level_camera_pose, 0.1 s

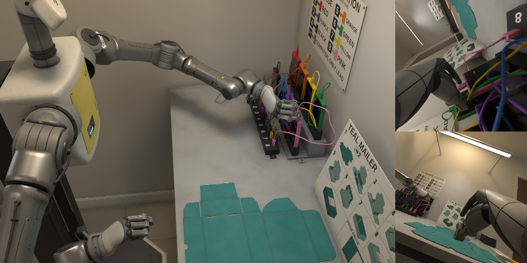R -177 926 662, 81 44 38, 47 -88 2, 9, tips 17 33 122, 18 68 124, 7 47 81, -11 44 71. L 328 842 1076, 98 19 -10, 10 0 100, 13, tips 16 -30 122, 18 -72 124, 7 -47 80, -11 -44 71. Base. Camera 1025, -3 65 76, 100 4 0
R456731415581544538547412502009t500500500i500500500m500500500r500500500 L582711519598519490510500600013t500500500i500500500m500500500r500500500 B500500500

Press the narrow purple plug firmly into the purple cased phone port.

R456731416 L577709519598519490510500600012
